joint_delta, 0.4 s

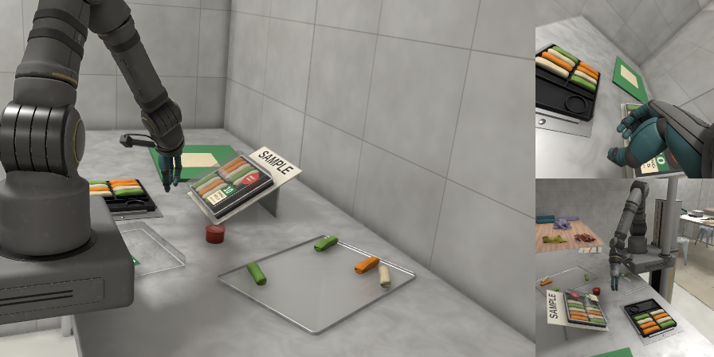R joints -70 24 -28 127 -59 -21 54, 342 335 94, 4 8 -100, 52 85 9, 24, tips 11 17 104, 18 54 105, 3 53 105. Torso joints 568. Base. Camera 13 -848 510, 41 86 -30, 91 -41 9

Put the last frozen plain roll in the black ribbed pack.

R540506418518586528509501t500499500i500500500m500501500 B500500500
